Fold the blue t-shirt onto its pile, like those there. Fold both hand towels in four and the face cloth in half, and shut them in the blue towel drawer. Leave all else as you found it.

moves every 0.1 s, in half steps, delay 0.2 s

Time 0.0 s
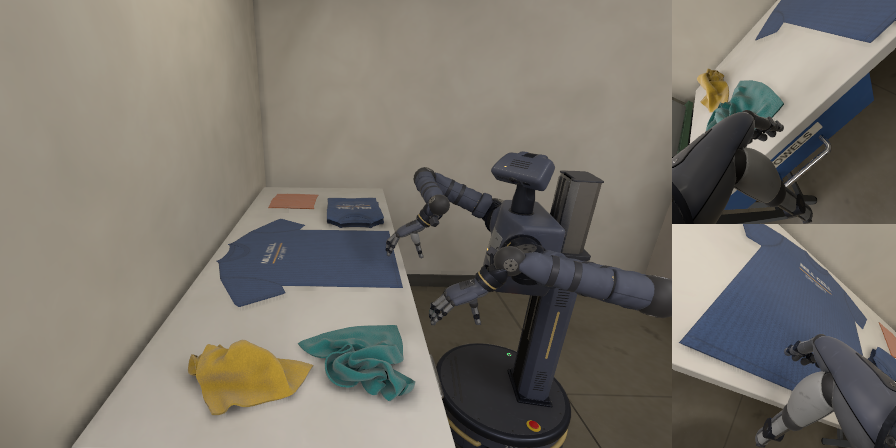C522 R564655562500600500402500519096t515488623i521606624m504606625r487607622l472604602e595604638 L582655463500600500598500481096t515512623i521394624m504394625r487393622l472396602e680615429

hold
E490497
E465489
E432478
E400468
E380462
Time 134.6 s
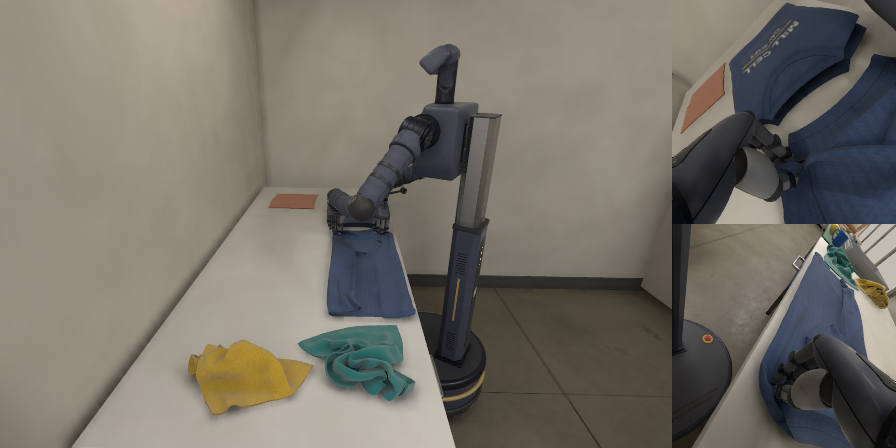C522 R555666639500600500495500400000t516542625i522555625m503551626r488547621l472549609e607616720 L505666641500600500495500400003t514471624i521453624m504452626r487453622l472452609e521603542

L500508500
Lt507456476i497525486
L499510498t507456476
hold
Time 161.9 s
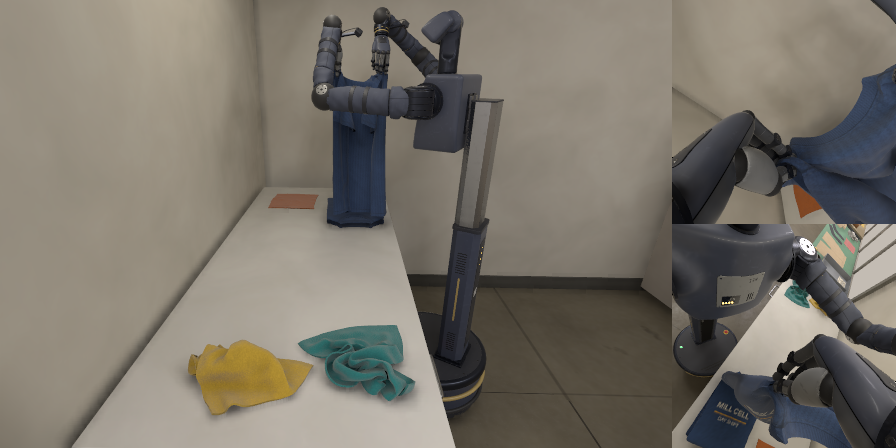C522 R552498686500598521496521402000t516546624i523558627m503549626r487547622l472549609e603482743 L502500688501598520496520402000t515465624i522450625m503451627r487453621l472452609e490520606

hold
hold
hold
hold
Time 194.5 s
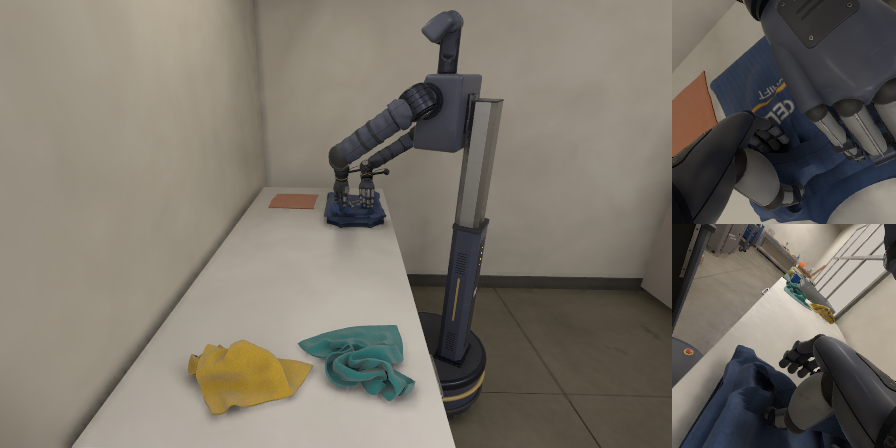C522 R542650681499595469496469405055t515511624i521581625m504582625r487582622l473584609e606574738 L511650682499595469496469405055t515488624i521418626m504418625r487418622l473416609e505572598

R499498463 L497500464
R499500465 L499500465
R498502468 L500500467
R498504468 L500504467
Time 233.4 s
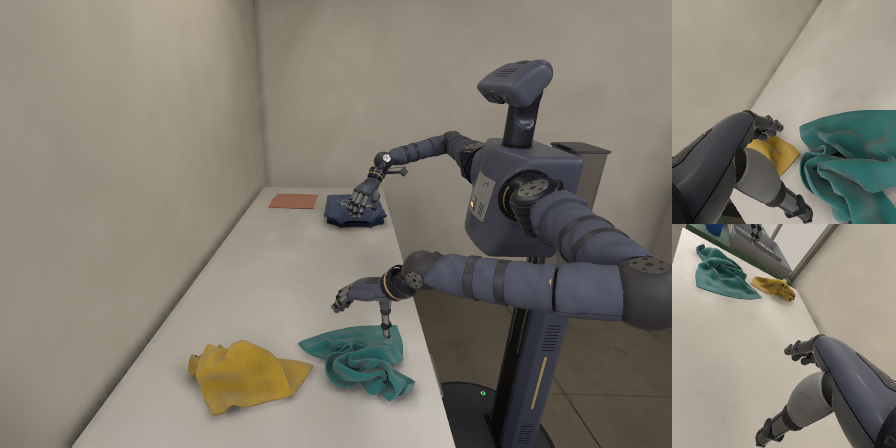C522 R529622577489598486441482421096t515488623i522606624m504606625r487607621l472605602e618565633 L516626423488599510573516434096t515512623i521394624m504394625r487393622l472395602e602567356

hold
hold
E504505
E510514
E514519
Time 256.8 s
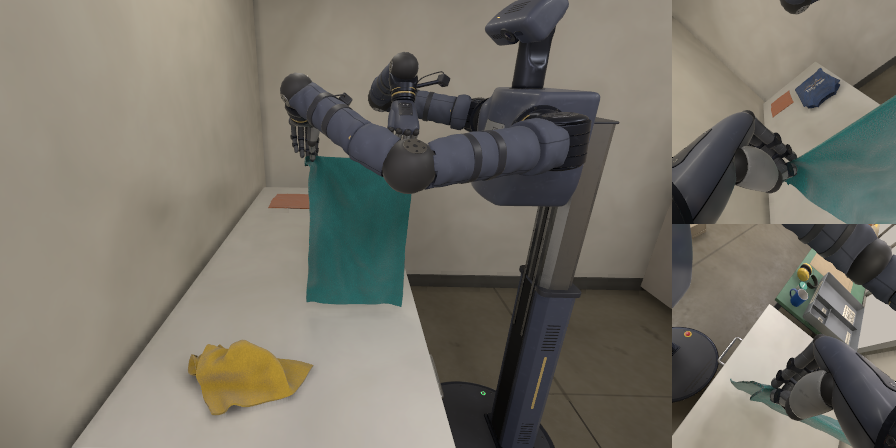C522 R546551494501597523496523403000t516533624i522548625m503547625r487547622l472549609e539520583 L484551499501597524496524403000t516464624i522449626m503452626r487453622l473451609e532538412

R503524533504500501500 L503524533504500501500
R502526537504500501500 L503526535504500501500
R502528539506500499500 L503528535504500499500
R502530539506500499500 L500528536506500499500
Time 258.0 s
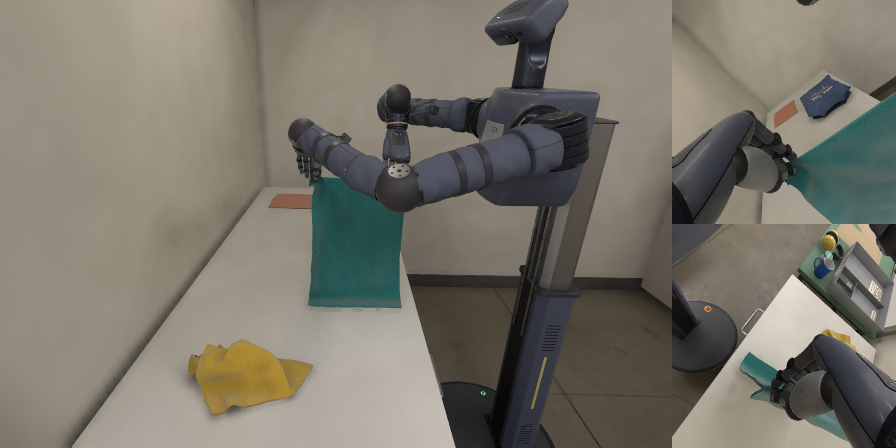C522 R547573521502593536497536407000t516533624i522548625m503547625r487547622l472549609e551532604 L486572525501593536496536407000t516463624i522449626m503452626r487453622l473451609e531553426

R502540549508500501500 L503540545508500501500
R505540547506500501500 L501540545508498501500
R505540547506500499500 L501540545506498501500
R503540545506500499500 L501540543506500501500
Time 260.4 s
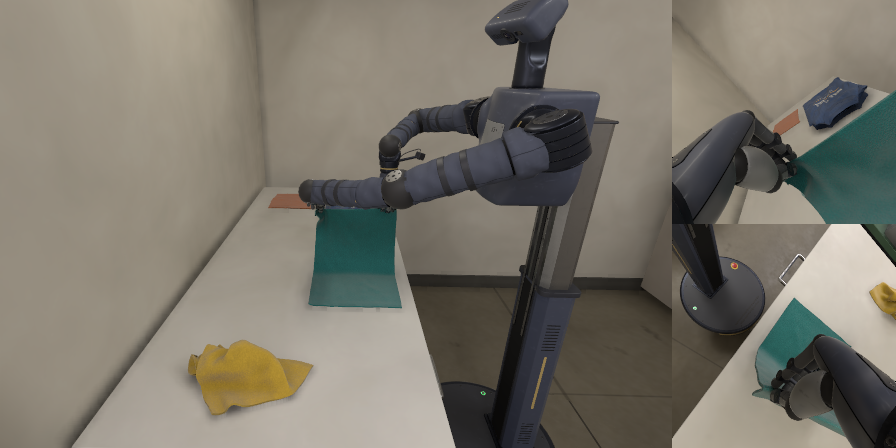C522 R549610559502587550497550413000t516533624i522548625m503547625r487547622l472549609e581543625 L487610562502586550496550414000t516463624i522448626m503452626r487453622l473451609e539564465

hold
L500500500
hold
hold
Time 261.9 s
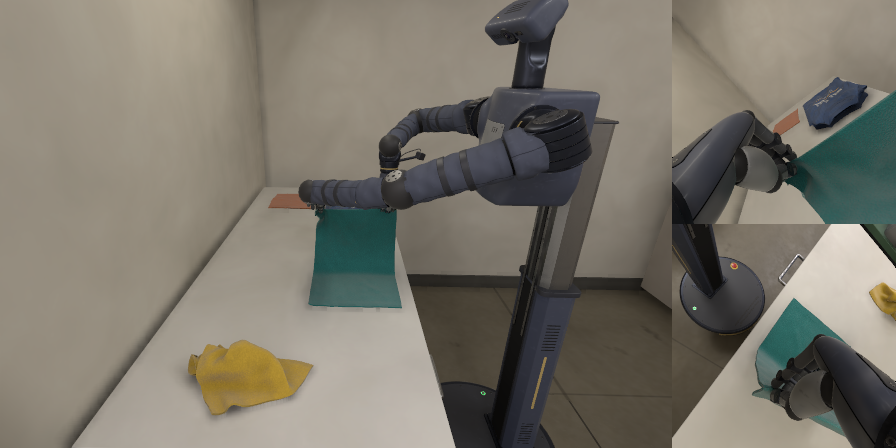C522 R549610558502587550497550413000t516533624i522548625m503547625r487547622l472549609e579544624 L487610560501587550496550413000t516463624i522448626m503452626r487453622l473451609e537564461

R502510462500500500500 L500512464
R502514462 L502514462
R500516460 L501514458
R501516456e460514469 L499516455
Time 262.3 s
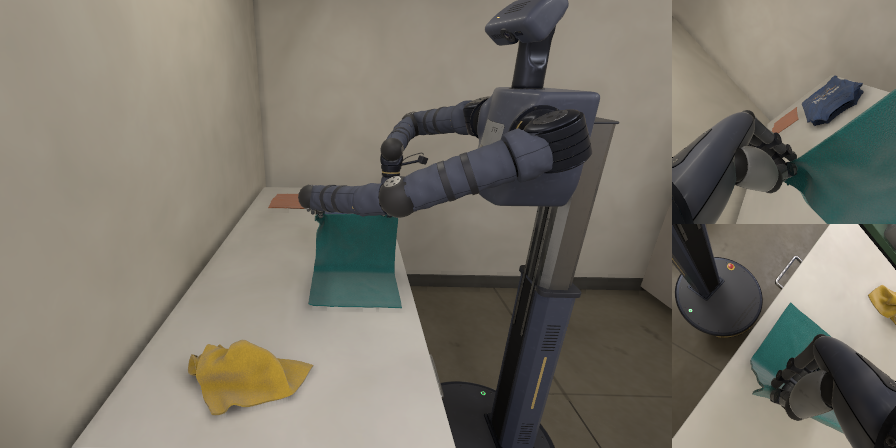C522 R549612551502586550496550414000t516533624i522548625m503547625r487547622l472549609e574546621 L487612554501587550497550414000t516463624i522448626m503452626r487453622l473451609e536566454

R499518453 L499520453
R497520453 L499520453
R499522455 L499522453
R501522458 L499522457
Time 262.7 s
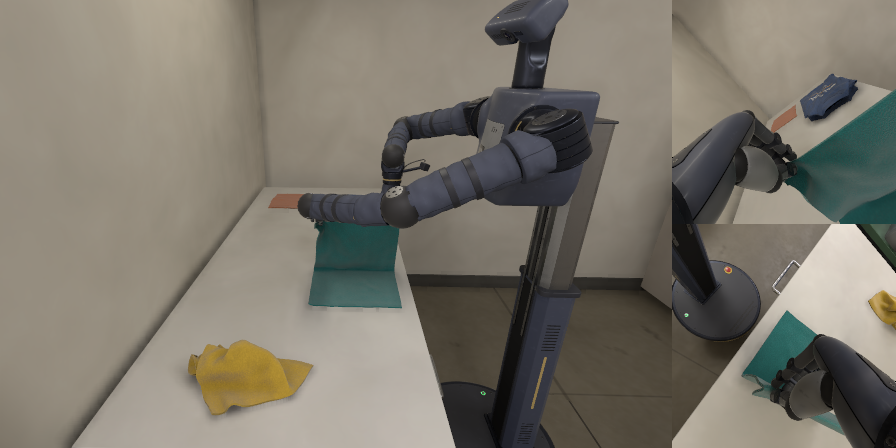C522 R549616541502586550497550414000t516533624i522548625m503547625r487547622l472549609e564552613 L487616543501586550497550414000t516463624i522448626m503452626r487453622l473451609e537570443

R500522460 L498522461
R500520464 L500520464
R499518469 L499518467
R500516474 L498514473
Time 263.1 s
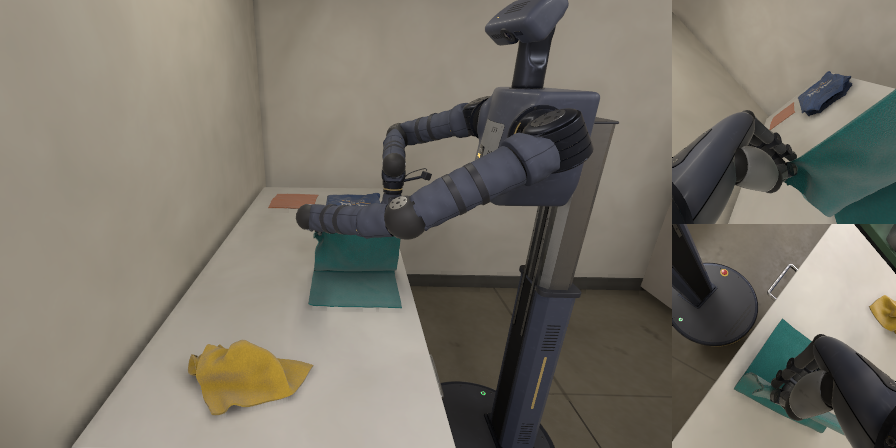C522 R548621532502586550497550414000t516533624i522548625m503547625r487547622l472549609e558557605 L487621534501586550497550414000t516463624i522448626m503452626r487453622l473451609e538573437

R500510484 L500510486
hold
hold
hold
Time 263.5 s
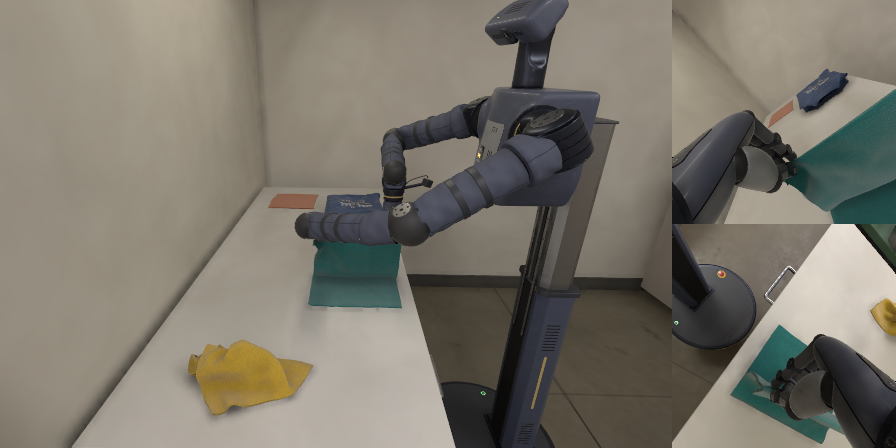C522 R548624527502586550497550414000t516533624i522548625m503547625r487547622l472549609e556559602 L487624530501586550497550414000t516463624i522448626m503452626r487453622l473451609e539574435

hold
hold
hold
R500506500e498502500 L500506500e498502502
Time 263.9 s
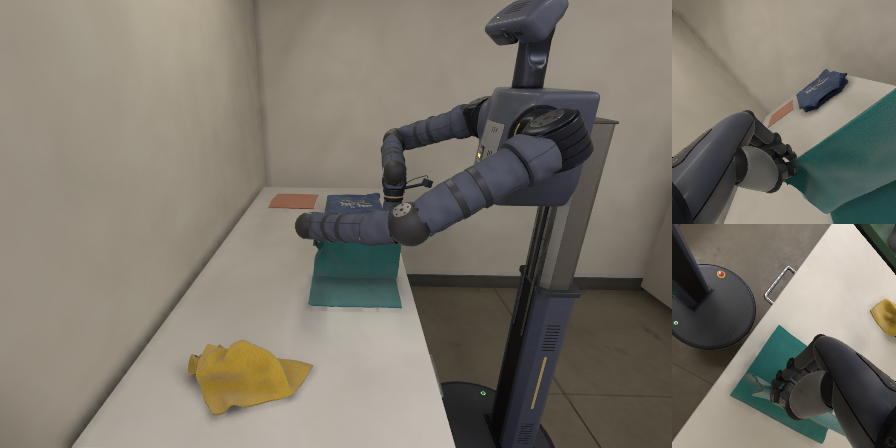C522 R548624527502587550496550414000t516533624i522548625m503547625r487547622l472549609e556559602 L487624530502586550497550414000t516463624i522448626m503452626r487453622l473451609e539574435

R500518500e498516500 L500518500e498516502
R500534500e500532500 L498534500e500532502
R500548500e502544500 L500548500e501542506
R500548500e502544500 L500548500e501542506
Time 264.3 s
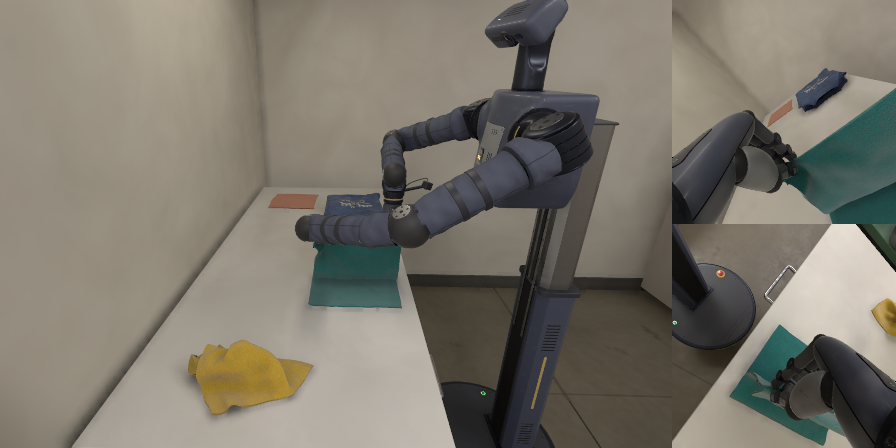C522 R548628527502587550496550414000t516533624i522548625m503547625r487547622l472549609e556562602 L487628530501586550496550414000t516463624i522448626m503452626r487453622l473451609e539578436

R502542500e500540500 L500542500e499540504
R502538500e500538500 L500536500e498538500
R500536500e500538500 L500536500e498538500
R500538500e500538500 L500538498e500540500
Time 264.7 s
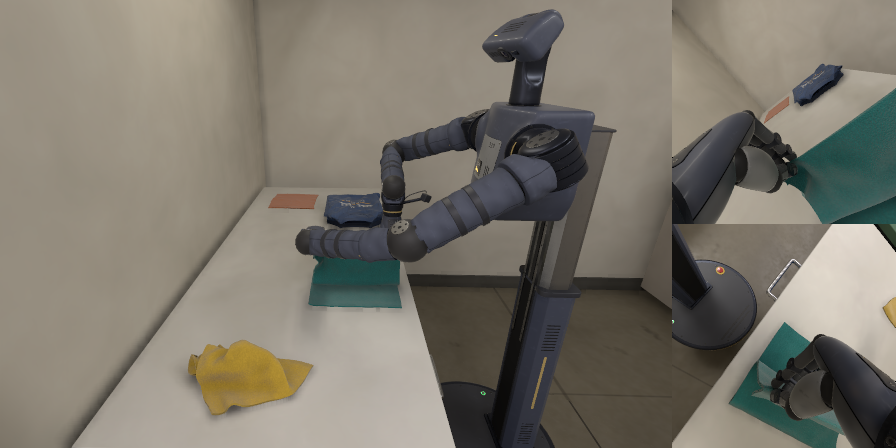C522 R548637527502587550497550414000t516533624i522548625m503547625r487547622l472549609e556569602 L487637530502586550496550414000t516463624i522448626m503452626r487453622l473451609e539584437

R500538500e500538500 L500538498e500538500
R502536500e500536500 L500536500e498536500
R500532500e498536502 L500532500e498536500
R500524500e498530502 L500522500e495532493
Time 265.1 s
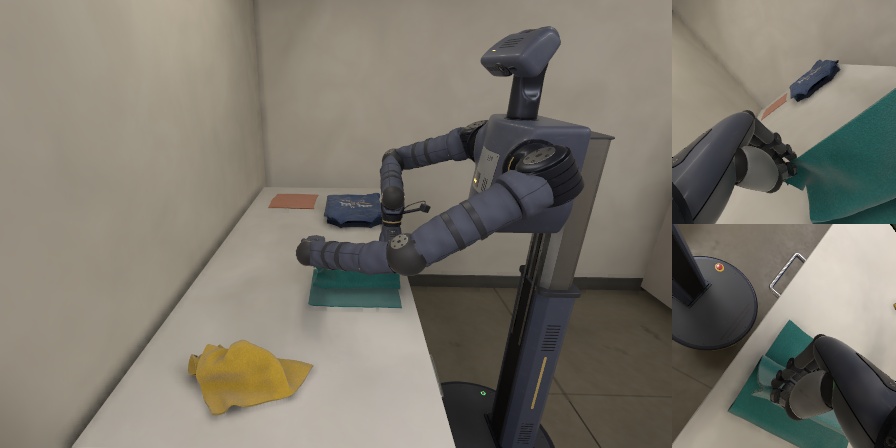C522 R548646527502587550496550414000t516533624i522548625m503547625r487547622l472549609e556579602 L487646530502586550497550414000t516463624i522448626m503452626r487453622l473451609e539594436

Le495516493
L500500500
hold
hold
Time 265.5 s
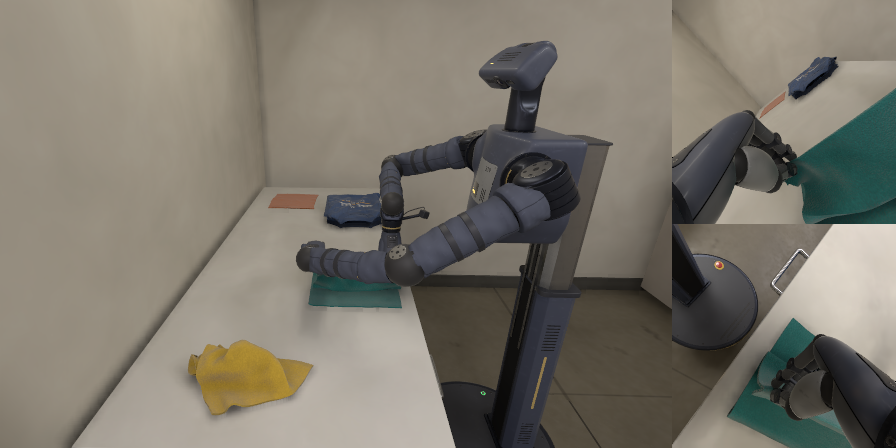C522 R548649527502587550496550414000t516533624i522548625m503547625r487547622l472549609e556583602 L487648530502586550496550414000t516463624i522448626m503452626r487453622l473451609e539598435

hold
hold
R501502492 L499504492
R502504484 L500506484500500498500
R501506478 L500508476
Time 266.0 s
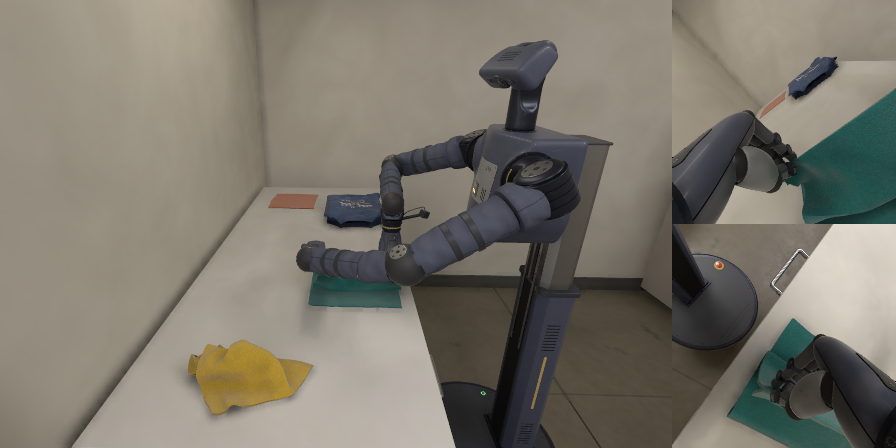C522 R548649527502587550496550414000t516533624i522548625m503547625r487547622l472549609e555583601 L487649530502586550496550414000t516463624i522448626m503452626r487453622l473451609e539599435

R498510473 L498508471
R499512469 L499510469
R499514467 L499514469
R499516465 L499516465
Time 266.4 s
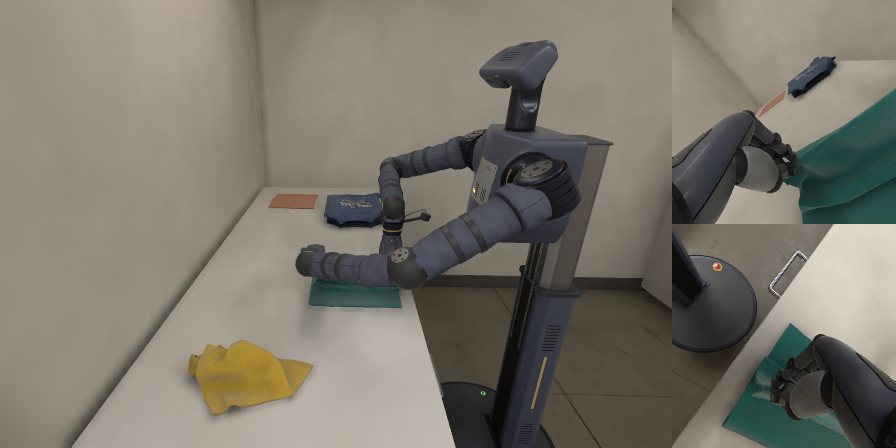C522 R548651522502586550496550414000t516533624i522548625m503547625r487547622l472549609e552586596 L487651525502586550497550414000t516463624i522448626m503452626r487453622l473451609e540600431

R499518465 L499518465
R499518465 L497518465498502500500
R499518465 L497520465
R499520467498500502500 L499520469498500500500
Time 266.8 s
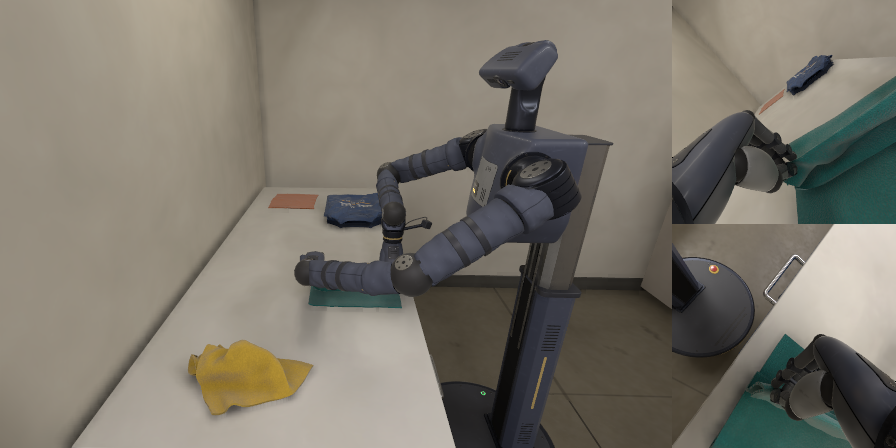C522 R548654515502586550497550414000t516533624i522548625m503547625r487547622l472549609e550590589 L486654517502586550497550414000t516463624i522448626m503452626r487453622l473451609e541602428

R500522472496500501500 L500522472
R502520474 L500520474496500501500
R499520478496500499500 L500520476
R499518480 L499516482498500500500
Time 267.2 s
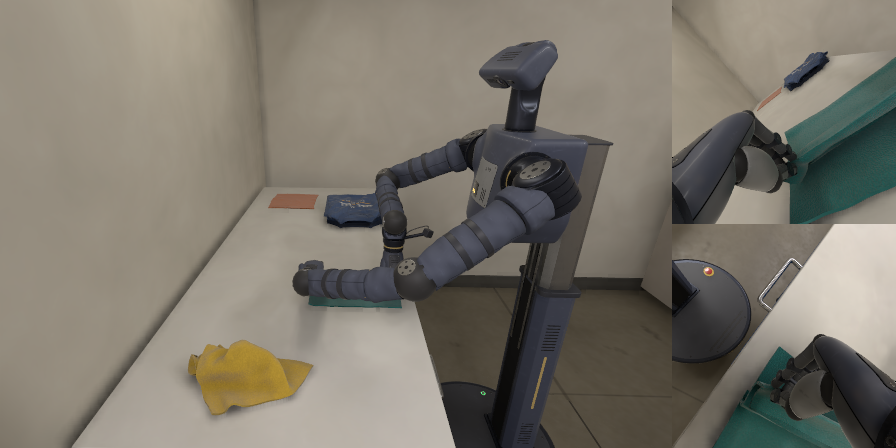C522 R547659508502587549496549413000t516533624i522548625m503547625r487547622l472549609e548593584 L486659511503587549497549413000t516463624i522448626m503452626r487453622l473451609e543603426

R500514486498500502500 L499514484498500500500
R501506492 L499508492
R500502498
hold
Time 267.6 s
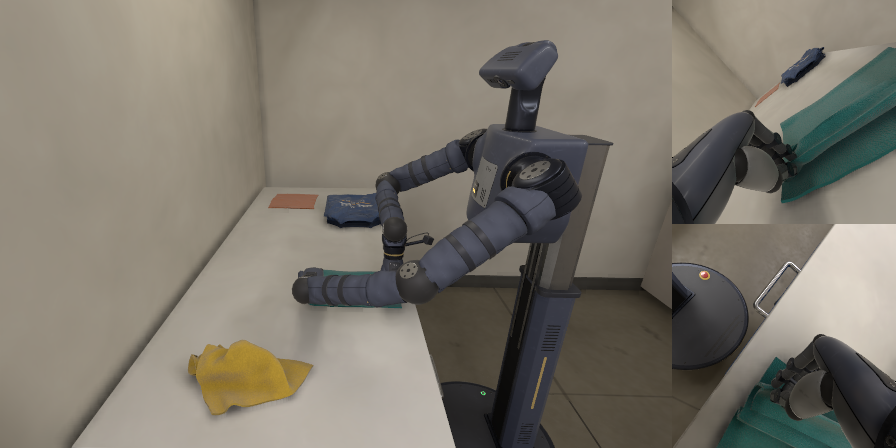C522 R547662504502588547496547412000t516533624i522548625m503547625r487547622l472549609e549595581 L486662507502588547496547412000t516463624i522448626m504452626r487453622l473451609e543604425

hold
hold
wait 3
R500484502498500498500 L499482504e494486489
R499466506 L501464508498500500500
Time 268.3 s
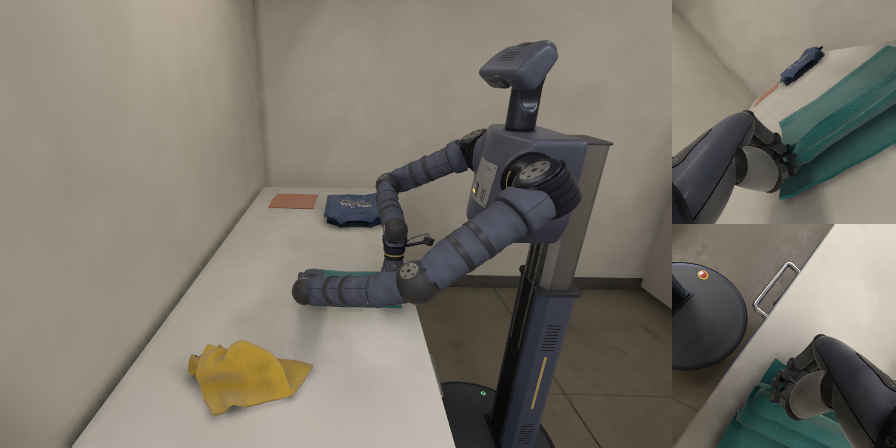C522 R547662504501588547496547412000t516533624i522548625m503547625r487547622l472549609e549595581 L486662507502588547496547412000t516463624i522448626m504452626r487453622l473451609e543604425

R500456510 L500454510
R502452514 L502452514
R501446520 L499444520
R500440524 L500442524
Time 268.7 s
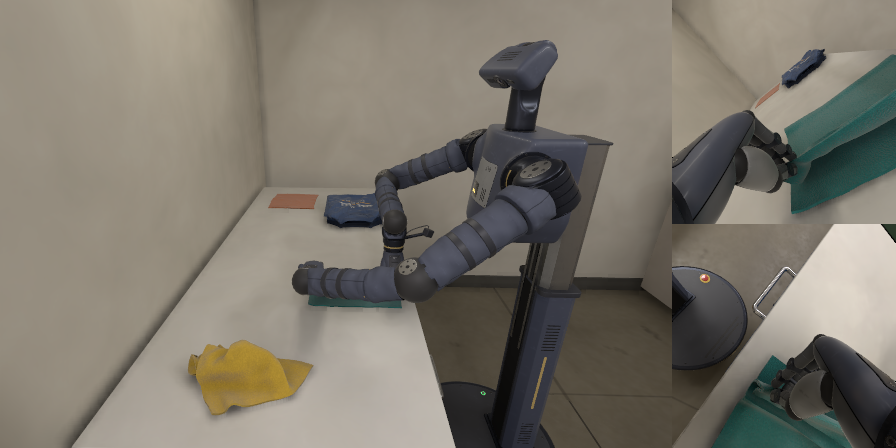C522 R547655506502589546497546411000t516533624i522548625m503547625r487547622l472549609e548593583 L486655508502589546496546411000t516463624i522448626m504452626r487453622l473451609e542600422

R501438531e497460530 L501438531
R503434535e499454532 L501434535
R501430543 L501428543502500500500e479462505
R502426553502500498500 L504424553
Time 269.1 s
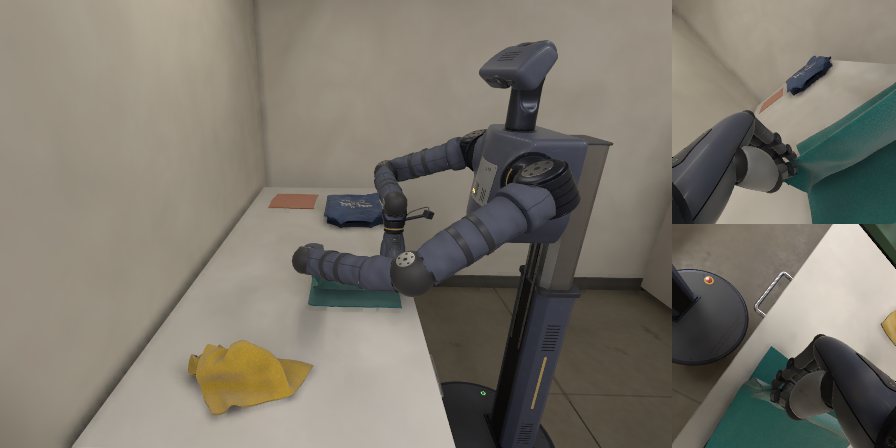C522 R547640513502589546497546411000t516533624i522548625m503547625r487547622l472549609e548583591 L486640515502589546496546411000t516463624i522448626m503452626r487453622l473451609e538594420

R502422565504500499500 L504420565504500501500
R502420575506500499500 L502420575
R504428580 L504428580504500501500
R504438580504500499500 L504438580504500499500e481464556
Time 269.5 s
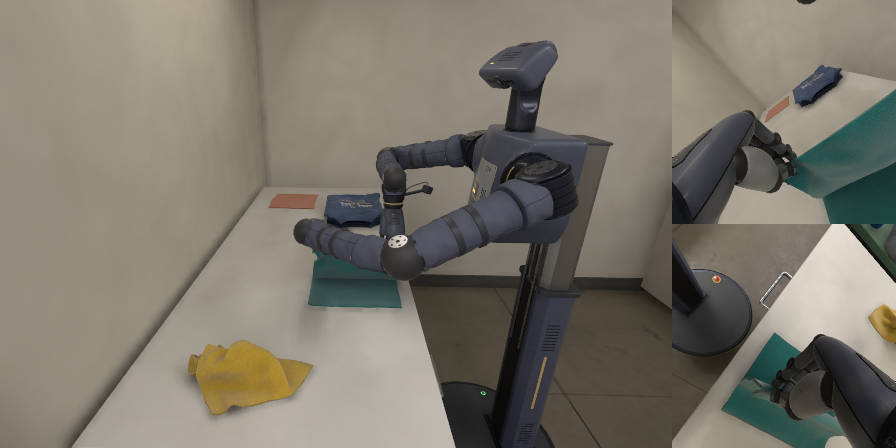C522 R548623526502588548497548412000t516533624i522548625m503547625r487547622l472549609e552572603 L487623529502588548496548412000t516463624i522448626m503452626r487453622l473451609e534586426

R504450580 L504450580
R502460577 L502458579
R502468575 L502468575
R503474571 L503474569
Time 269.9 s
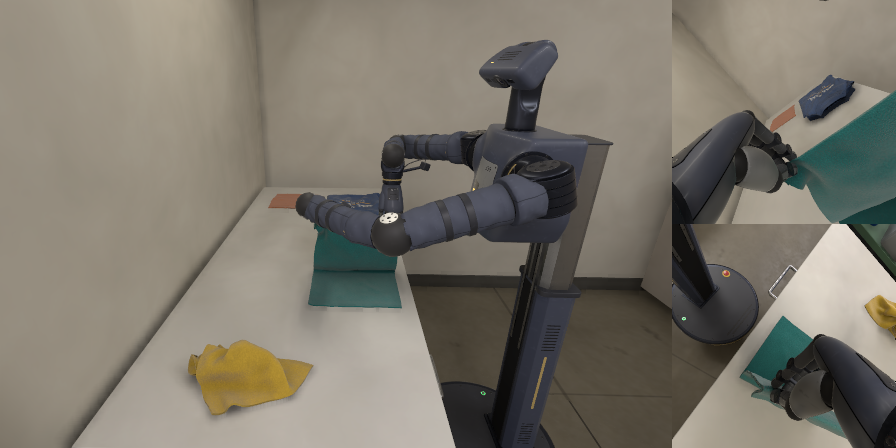C522 R548612543502587549497549413000t516533624i522548625m503547625r487547622l472549609e565564616 L487612546503587550497550413000t516463624i522448626m503452626r487453622l473451609e530579439

R503482557 L503482557
R503490543 L501490543
R501496531 L501496531
R500502524 L501502522
